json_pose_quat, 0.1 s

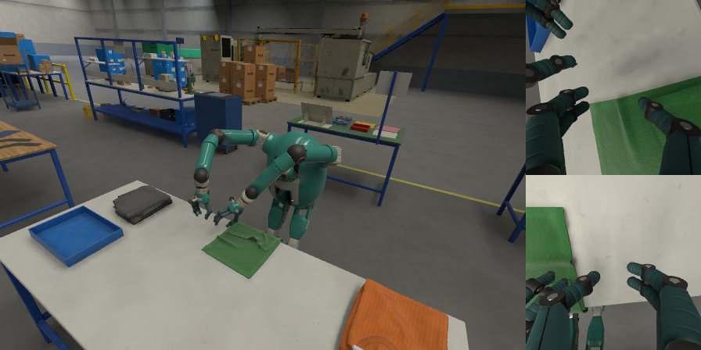R 591 -244 113, 0 -5 -100, -3 -100 5, 38, tips 0 -27 146, 12 27 147, -12 27 147. L 553 -141 77, 46 -47 -75, -73 29 -62, 69, tips 0 44 145, 12 -42 147, -12 -42 147. Base. Camera 1377 558 909, -78 -44 -45, -52 86 5
{"right": {"position": [0.591, -0.244, 0.113], "rotation": [0.023, 1.000, -0.014, 0.001], "gripper": 0.038, "thumb": [0.000, -0.027, 0.146], "index": [0.012, 0.027, 0.147], "middle": [-0.012, 0.027, 0.147]}, "left": {"position": [0.553, -0.141, 0.077], "rotation": [0.077, -0.487, 0.800, -0.342], "gripper": 0.069, "thumb": [0.000, 0.044, 0.145], "index": [0.012, -0.042, 0.147], "middle": [-0.012, -0.042, 0.147]}, "base": [0.000, 0.000, 0.000]}

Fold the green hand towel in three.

{"right": {"thumb": [0.000, -0.028, 0.146]}, "left": {"gripper": 0.070, "index": [0.012, -0.043, 0.147]}, "base": [0.018, -0.001, 0.001]}
